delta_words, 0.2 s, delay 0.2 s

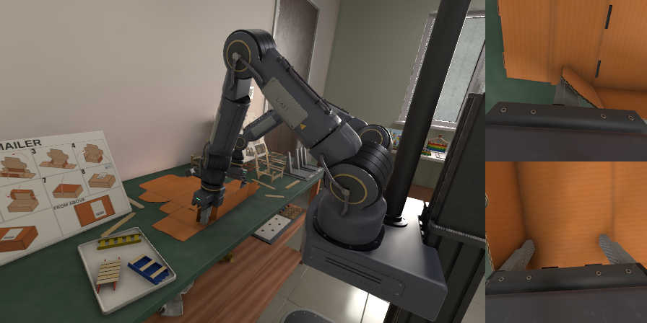R -27 444 921, -15 95 -27, -87 0 50, 110. L -89 437 698, -14 99 8, 49 0 87, 0. Base. Camera 461, 3 30 95, 100 -9 0

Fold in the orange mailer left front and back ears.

R right 2 down 9 near 1 tipaway 0 open 1 L left 7 up 1 away 64 tipnear 5 tipright 8 B500500500
